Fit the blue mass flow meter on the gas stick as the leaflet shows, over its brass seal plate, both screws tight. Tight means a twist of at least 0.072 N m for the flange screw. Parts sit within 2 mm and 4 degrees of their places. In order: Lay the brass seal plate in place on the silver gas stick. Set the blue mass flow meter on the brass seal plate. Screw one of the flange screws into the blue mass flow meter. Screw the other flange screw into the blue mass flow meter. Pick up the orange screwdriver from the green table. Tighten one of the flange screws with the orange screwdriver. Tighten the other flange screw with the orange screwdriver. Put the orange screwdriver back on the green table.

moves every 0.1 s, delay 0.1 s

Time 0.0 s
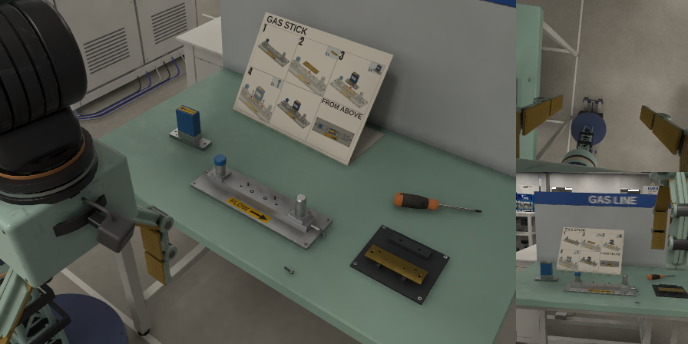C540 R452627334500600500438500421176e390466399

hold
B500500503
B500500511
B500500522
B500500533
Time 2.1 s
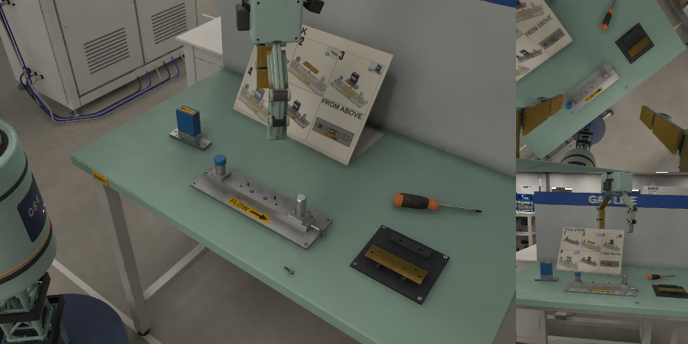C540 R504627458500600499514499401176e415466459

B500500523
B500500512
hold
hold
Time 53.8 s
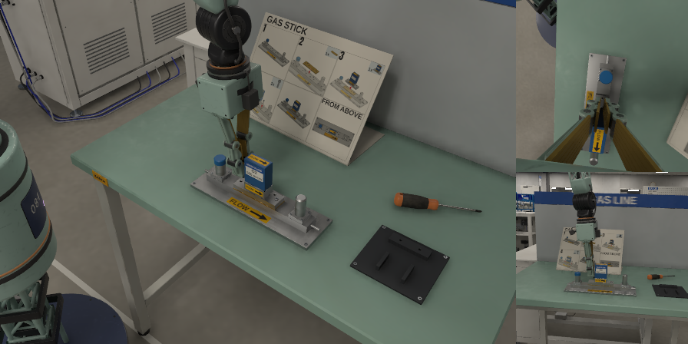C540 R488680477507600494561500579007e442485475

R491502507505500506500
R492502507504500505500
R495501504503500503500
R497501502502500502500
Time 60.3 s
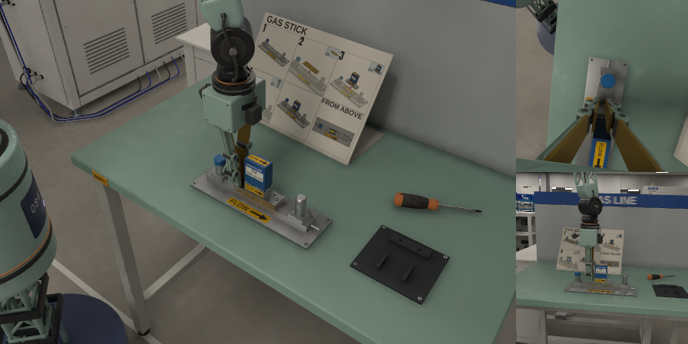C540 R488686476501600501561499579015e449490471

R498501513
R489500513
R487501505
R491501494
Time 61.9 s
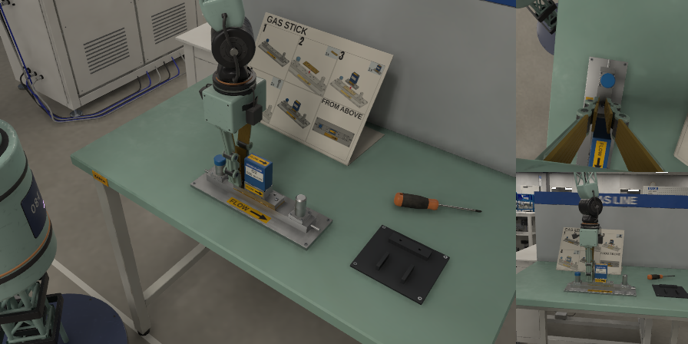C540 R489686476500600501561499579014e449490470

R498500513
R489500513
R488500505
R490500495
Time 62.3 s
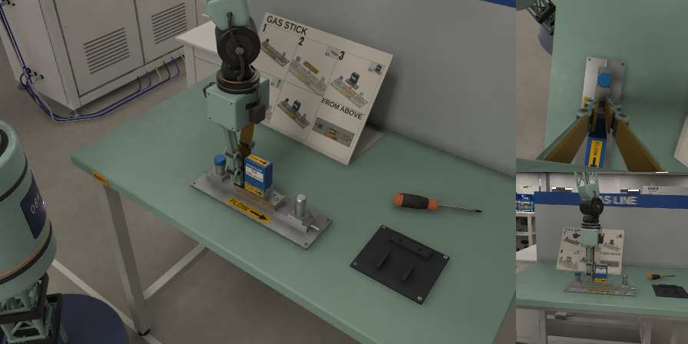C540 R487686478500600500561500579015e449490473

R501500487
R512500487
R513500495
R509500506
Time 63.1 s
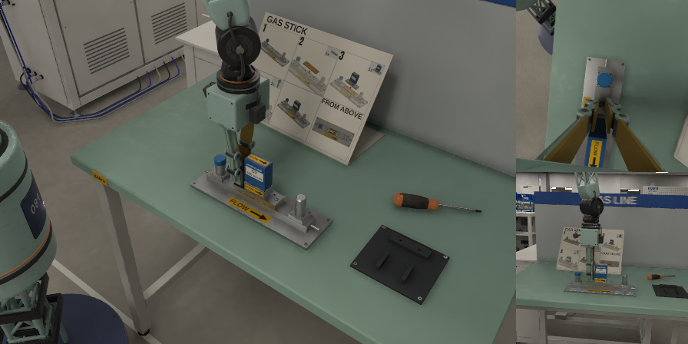C540 R487686479500600500561500579014e448490474

R501500487
R511500487
R513500495
R509500506
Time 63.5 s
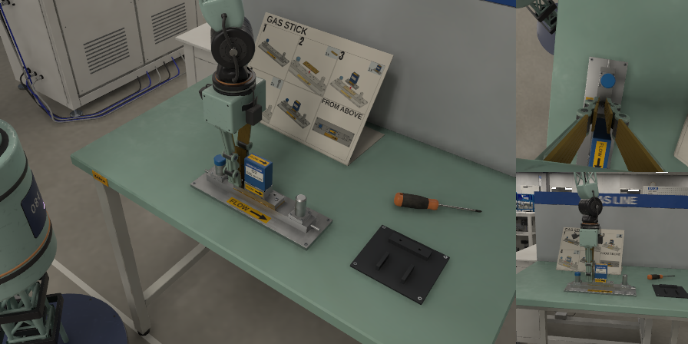C540 R488686476501600501561499579015e449490471

R498500513
R489500513
R487500505
R491500495
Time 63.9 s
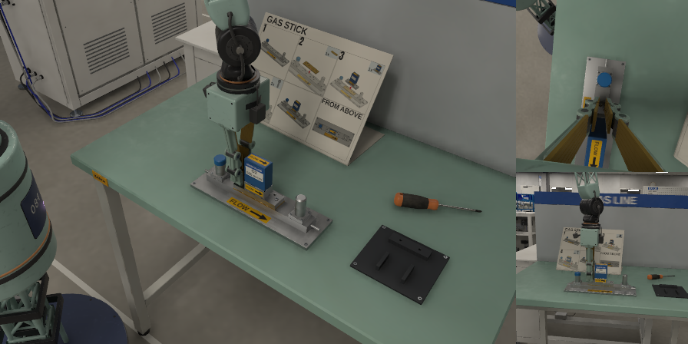C540 R487686478500600500561500579015e449490473

R502500487
R511500487
R509500493
R505500501
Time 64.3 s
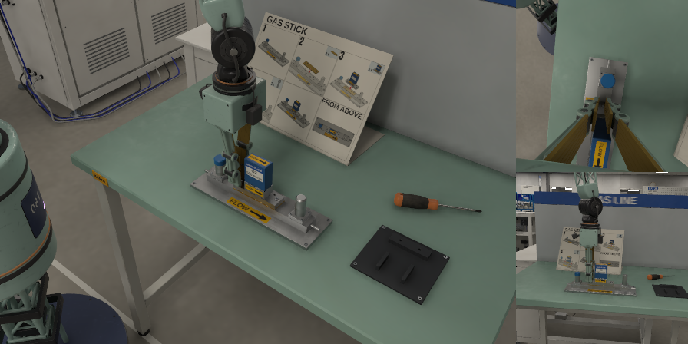C540 R488686476501600501561499579015e449490471

hold
hold
hold
R500500501
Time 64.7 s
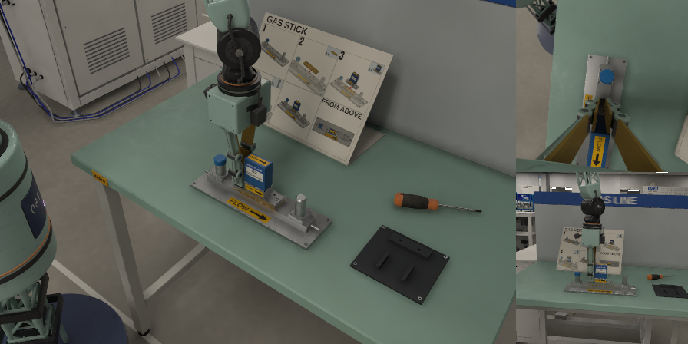C540 R489686476500600501561499579014e449490471

hold
hold
R500491500500500500540
R500480500500502500500
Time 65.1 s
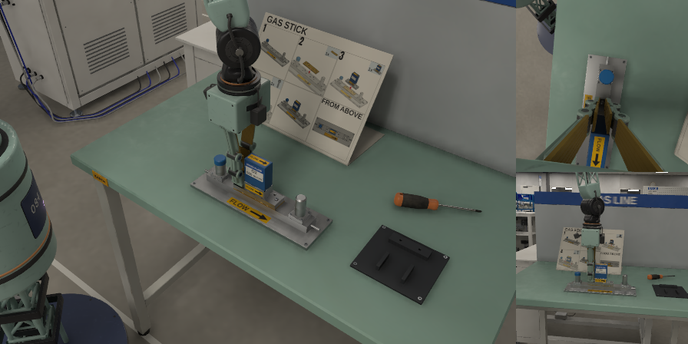C540 R489686476500600501561499579014e449490471

R499468500500510500500
R500462500500518500500
R504460499500521501500
R509462499500521501500
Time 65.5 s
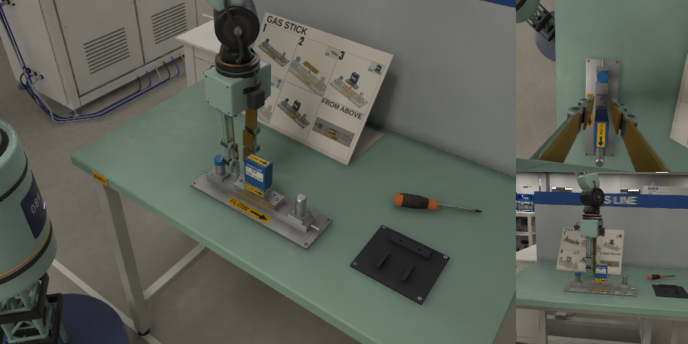C540 R489671476501600501575499567054e436479470

R522468498500523501500
R534474497500526501500
R550484495500530501500
R560494495500533501500
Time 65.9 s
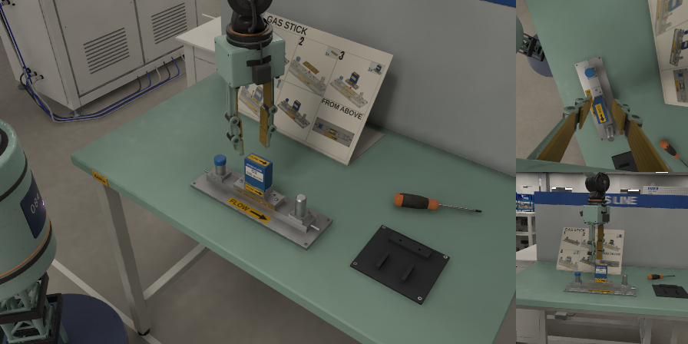C540 R497659475501600501592499540054e431476468

R566500494500534500500
R567502494500535499500
R567501494500536499500
R569502494500536498500
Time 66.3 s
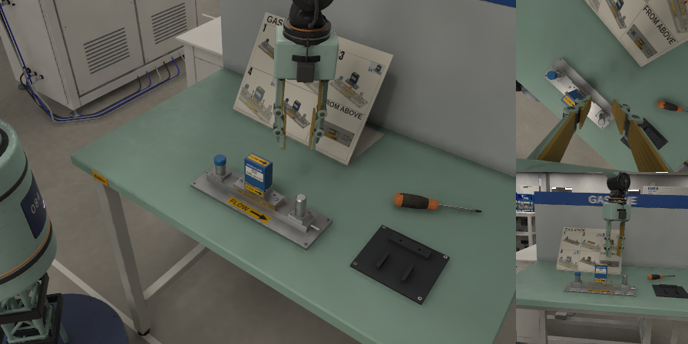C540 R528657473498600501599502483054e449490466

R568502494499536498500
R568502494499536497500
R568502495499535497500
R568503494500535497500
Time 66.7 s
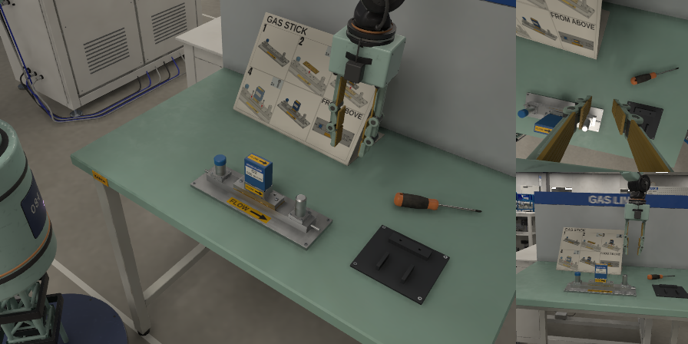C540 R557657470497600500576502435054e465506465

R568505494500536497500
R565511494499536497500
R554529496499536497500
R539548497500535496500
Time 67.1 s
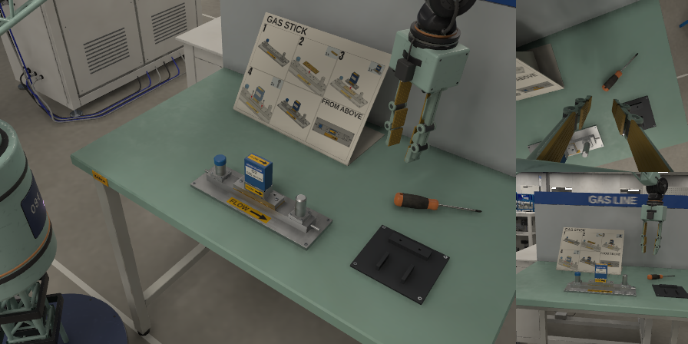C540 R581658468497600500537502407054e477523464

R521556498500532496500
R507551499500527496500
R502537500499517496500
R501525499500507497500
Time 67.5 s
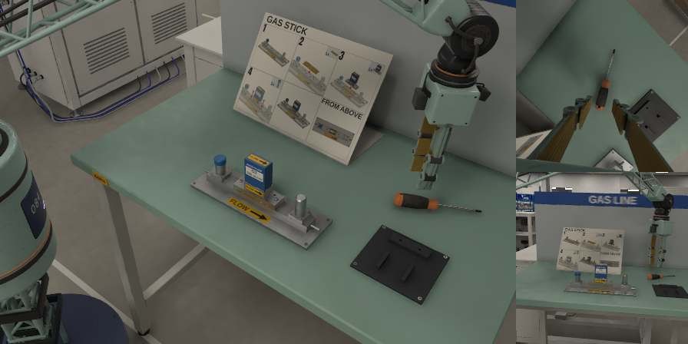C540 R592681467498600501487500401054e489543463

R500512500500502498500
hold
hold
hold
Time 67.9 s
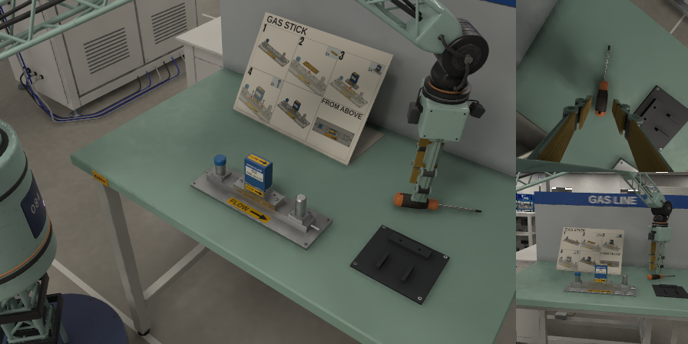C540 R592685467500600500484500401054e489543463

R500509500
R500516500
R500521500
R500520500
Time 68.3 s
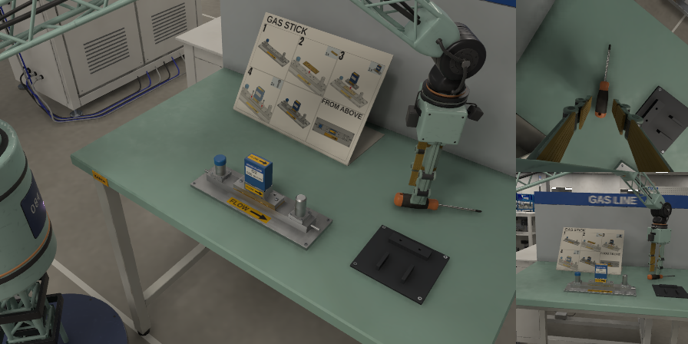C540 R592690467500600500484500401054e490547463

R500517501
R500514501
R500508500
hold
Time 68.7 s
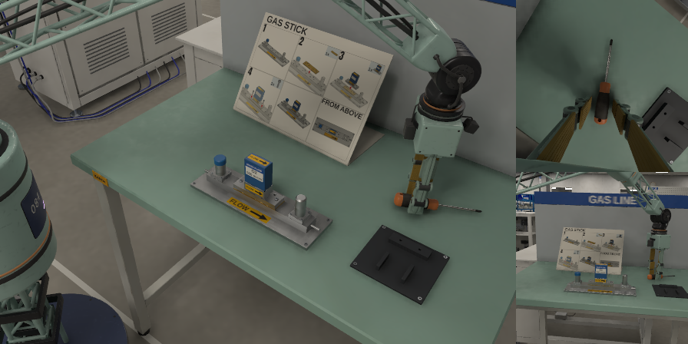C540 R592696467500600500484500401054e491550464

hold
hold
R500500500500500500460
R499500500500500500460
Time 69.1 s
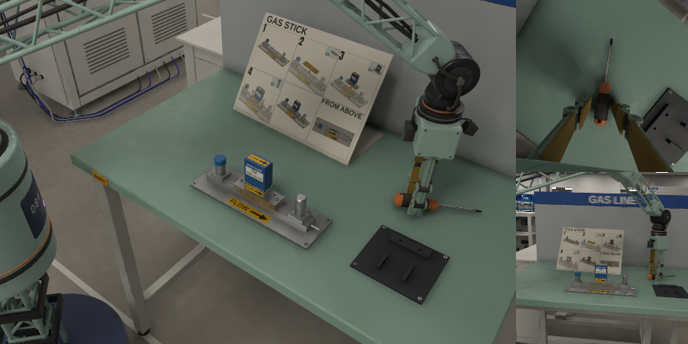C540 R592697467500600500484500401054e492550464

R500500500500500500460
R500500500500500500460
R500500500500500500464
hold
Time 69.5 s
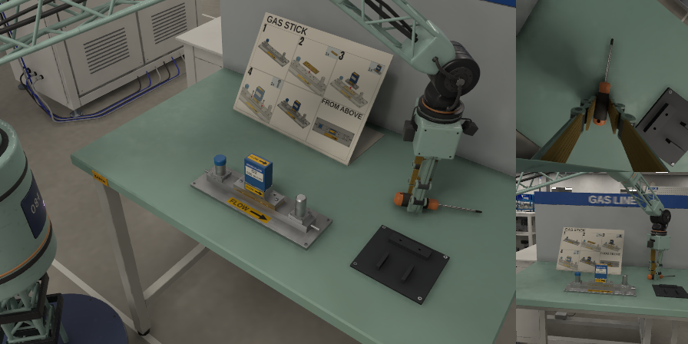C540 R592697467500600500484500401032e491550464

hold
hold
R497492501
R491483503500501501500
R475478508501506505500
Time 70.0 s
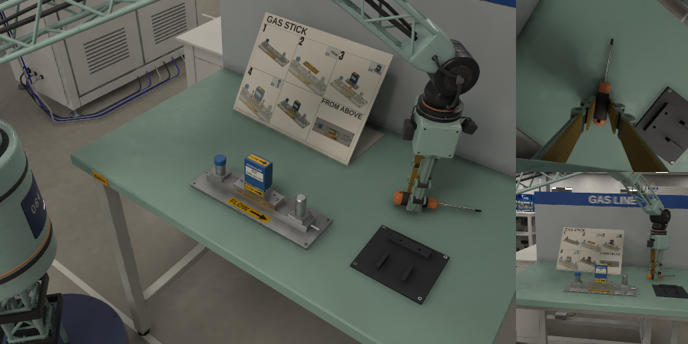C540 R591695467500600500484500401032e491549464

R458481513503512511500
R444484512504515515500
R438483506506517517500
R439483492507518518500
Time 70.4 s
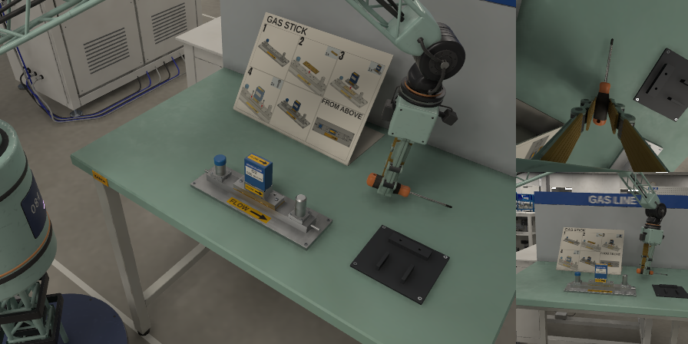C540 R568686472486599507463501407032e484534463

R443484479508517518500
R454487474509515516500
R464490476508512513500
R476495482505508510500
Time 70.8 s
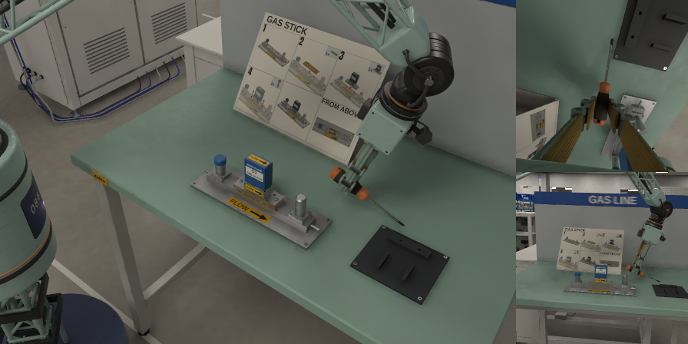C540 R549680464472594521444502417032e481528453

R486499488503504506500
R496501493501501504500
R503501494500500502500
R506500495
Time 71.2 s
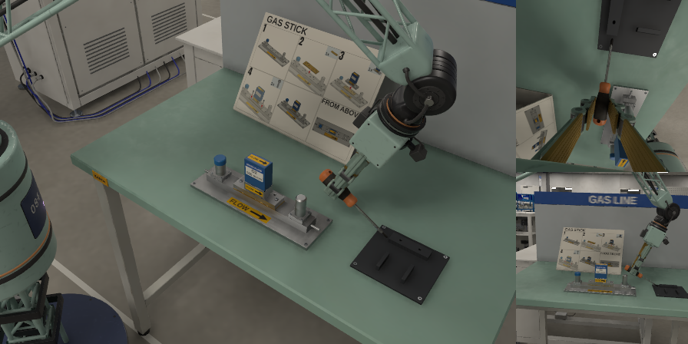C540 R545680459467591526439501421032e481530446

R504498496
R504497497499500498500
R505494497498501497500
R508489495496500495500
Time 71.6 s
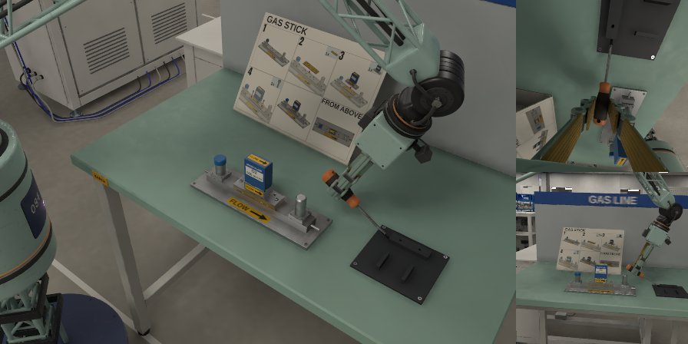C540 R546679458466590526439500421032e482531445

R511484493495500493500
R514480490495499492500
R516478488495499491500
R518479486494499491500
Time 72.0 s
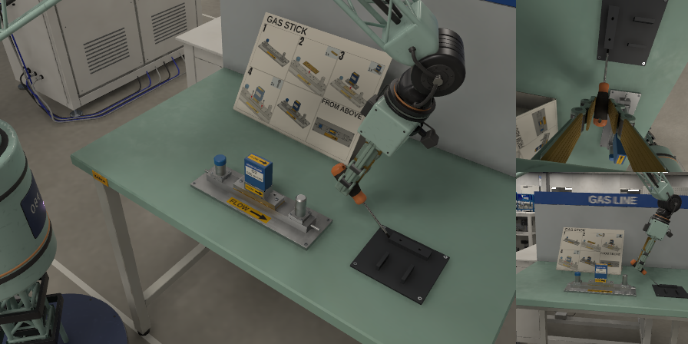C540 R550672455473594521439500421032e478524446

R520480485493499491500
R522482484493500491500
R523485482493500491500
R523489482493500491500
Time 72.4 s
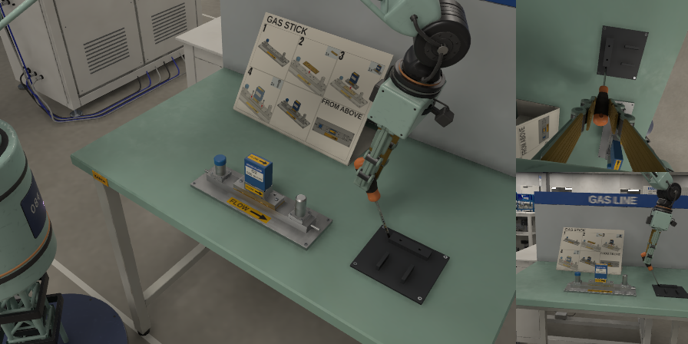C540 R559662448486598512439501421031e472516447

R522492483494500492500
R520495485494500492500
R519497486494500492500
R515498489495501493500
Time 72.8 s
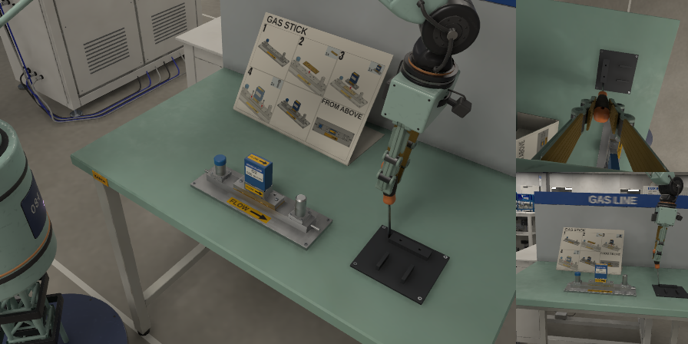C540 R567659442494600505439501421031e471515447

R511499492496500495500
R507500494497500496500
R504500497
R502500499498500497500
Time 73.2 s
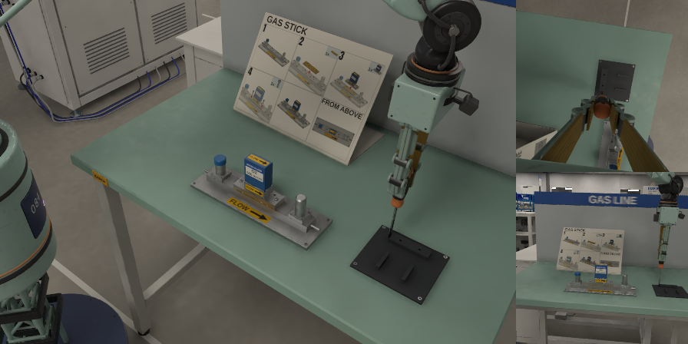C540 R571659439499600502439501421031e471514447

hold
hold
hold
R499496500
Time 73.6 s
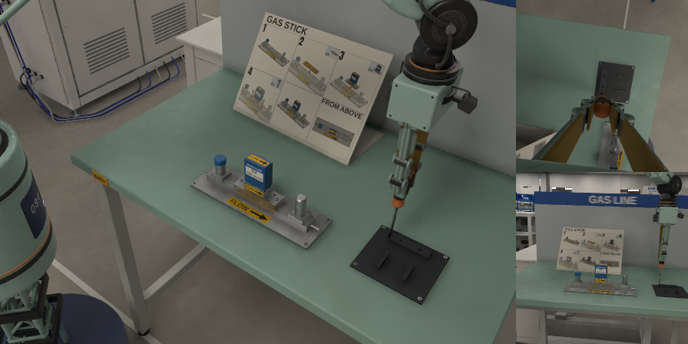C540 R571659439500600500439500421030e470513447

R497492501
R497484502500496500500
R499478501500491500500
R497470501500480501500
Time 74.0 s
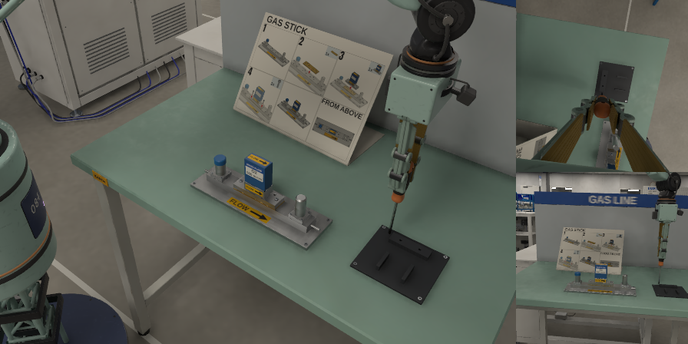C540 R571653439501600500444501417030e467509448

R492465503500469501500
R481465507500463500500
R469471510499462501500
R462483512499462501500
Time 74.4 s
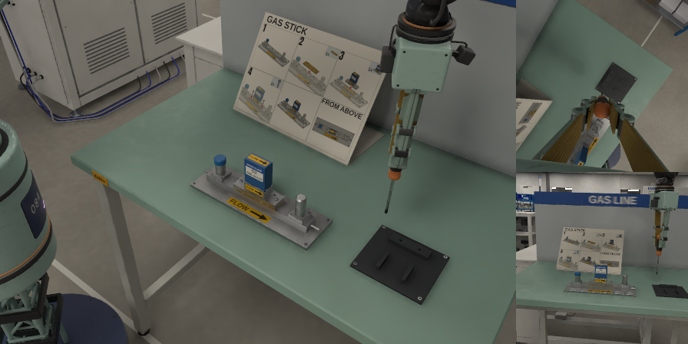C540 R563639442502600500494500400030e458498450

R458492514499461502500
R457499515500461502500
R456499515500461502500
R456499514500461502500
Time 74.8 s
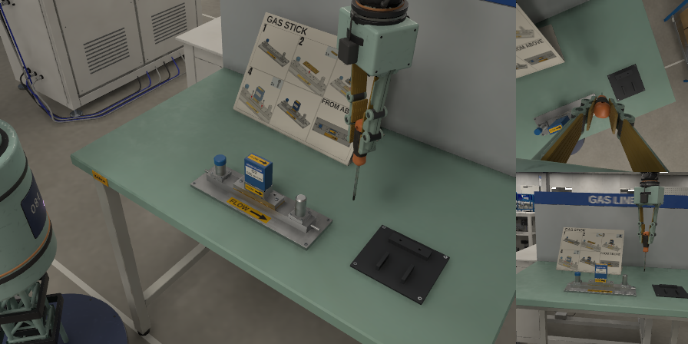C540 R547637448503600500544498410030e448489453

R456499515500461503500
R456500515500461503500
R457501515500462502500
R458501514500462502500
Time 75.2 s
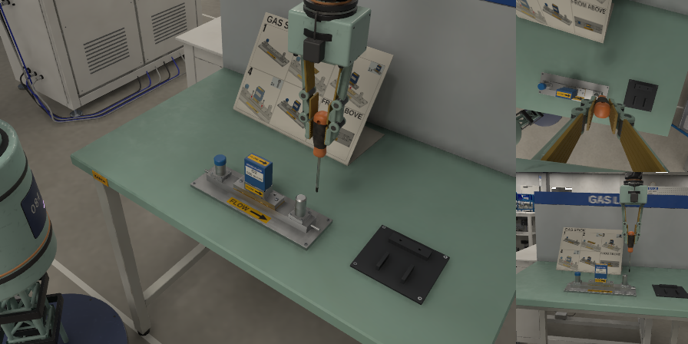C540 R525637455503600500590498457030e433477457

R460503513500463502500
R467513511500465502500
R475523509500468502500
R487524505500479502500
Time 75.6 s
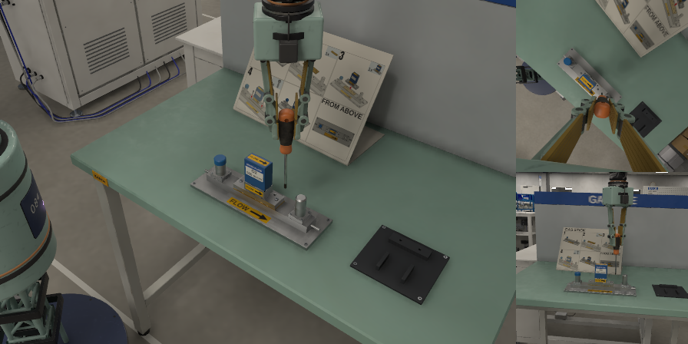C540 R512641459502600500600498504030e427473459

R496517501500491502500
R499509500
R500505500
hold
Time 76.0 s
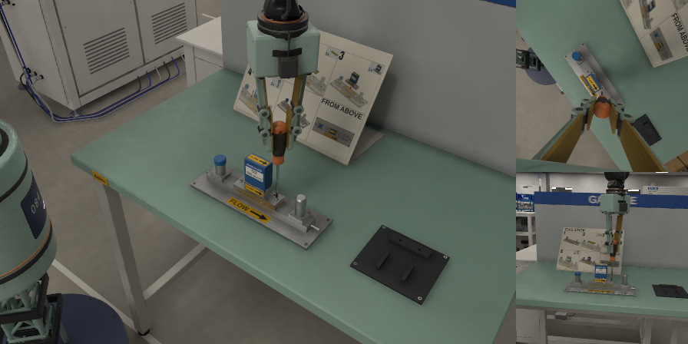C540 R509648460500600500598500518030e431475460

hold
R500500500500499500500
hold
hold
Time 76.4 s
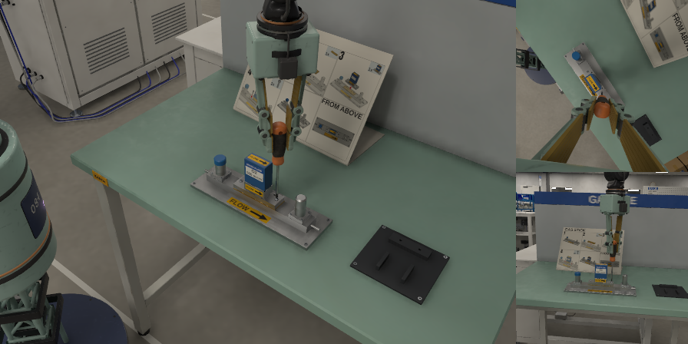C540 R509648460500600500598500519030e431475460

R500499500
hold
hold
R500502500501502500500
R500503501501504500500
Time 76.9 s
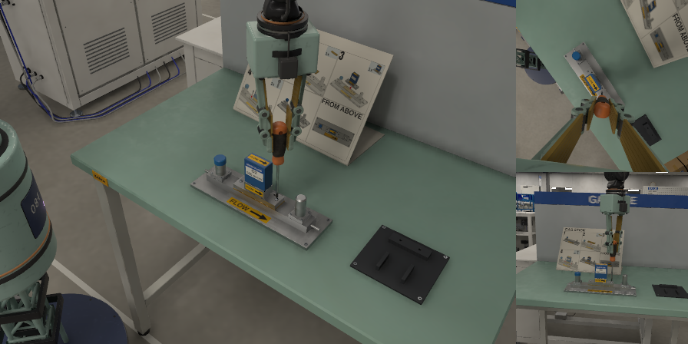C540 R509648460500600500598500518030e431475460

R500504500500508500500
R500504500500513500500
R500504500500521500500
R500505500500529500500
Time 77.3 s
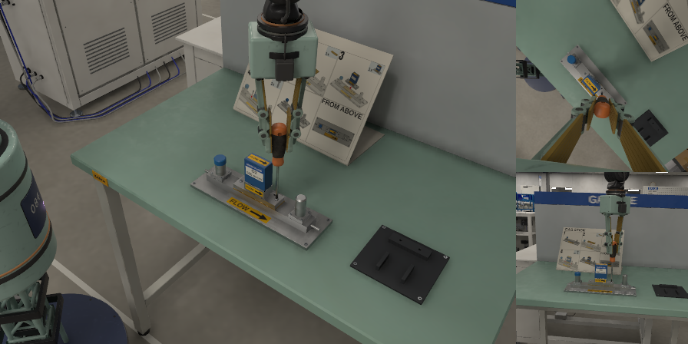C540 R509649460500600500600500502030e431476459

R500505500500535500500
R500505500500539500500
R500505500501540500500
R500504500500540500500
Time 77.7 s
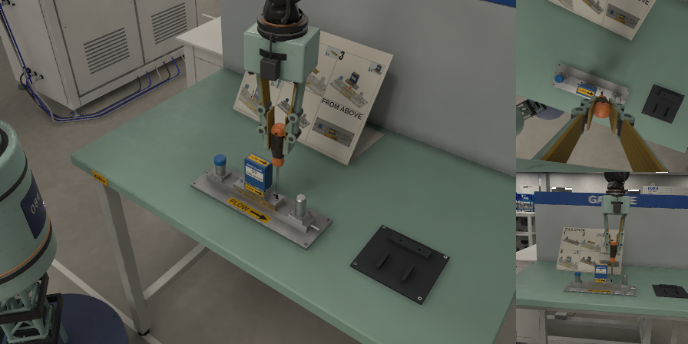C540 R509649460500600500583500444030e432476459

R500504500500540500500
R500504500500541500500
R500504500501541500500
R500504500501539500500
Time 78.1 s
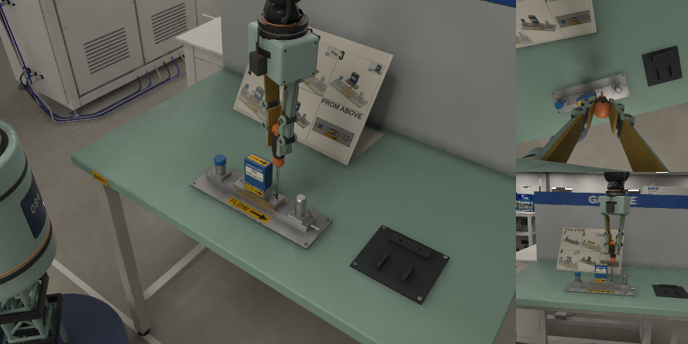C540 R509649460500600500543500410030e432476460

R500504500500529500500
R500504500500520500500
R500504500500515500500
R500504500501515500500
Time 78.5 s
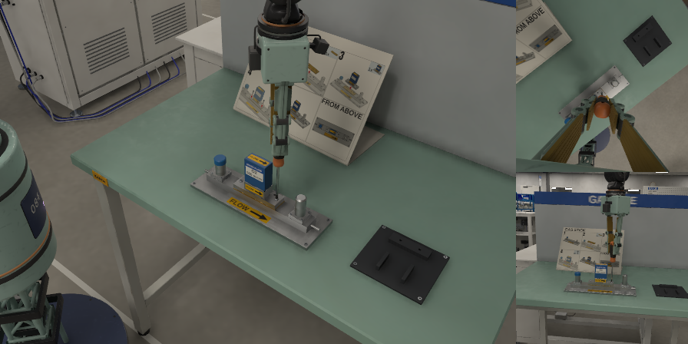C540 R509649460500600500503500400030e432476460

R500504500500515500500
R499504500500514500500
R500500500500497500500
hold
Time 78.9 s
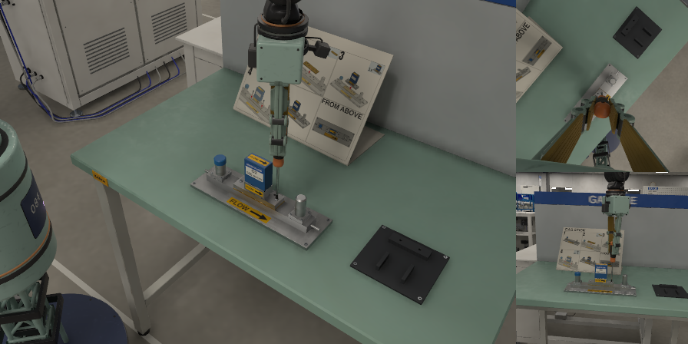C540 R509649460500600500489500401030e432476459

hold
hold
hold
R497496498500495500500
R493492495500489499500
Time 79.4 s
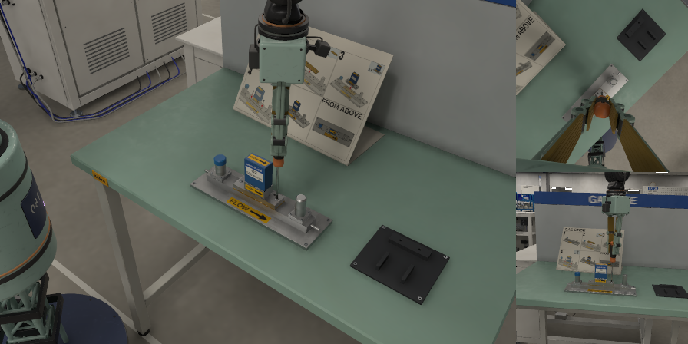C540 R509649460500600500495500400030e432476459

R486492491500479500500
R481495491500470500500
R479497498500464501500
R478497508499462501500
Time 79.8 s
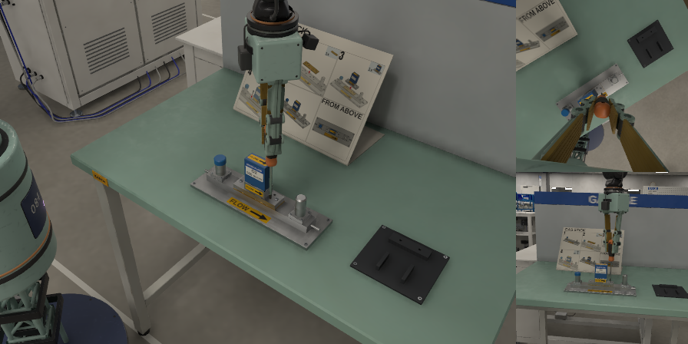C540 R504647457501600501526500403030e426473458

R479499515499461501500
R478500517499460501500
R478500516500461501500
R479500517501461501500
